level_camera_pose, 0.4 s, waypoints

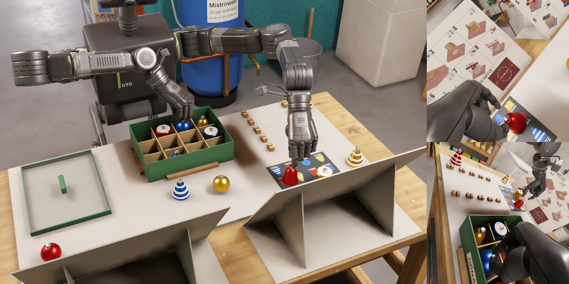R -103 898 1225, 4 100 -1, 92 -4 -39, 1, tips 15 34 124, 16 57 126, 6 44 67, -10 41 60, -22 40 54. L 208 890 1021, 0 100 -5, -4 5 100, 17, tips 15 -24 125, 15 -70 126, 6 -43 74, -10 -40 66, -21 -39 59. Base. Camera 1852, -1 63 78, 100 1 0
R474725556504600499592496461001t500500500i500500500m500500500r500500500l500500500 L552722505500600495496505600017t500500500i500500500m500500500r500500500l500500500 B500500500

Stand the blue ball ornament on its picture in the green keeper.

R474727556504600499592496461000t501505499i501495499 Li500500499m500499500l499500499
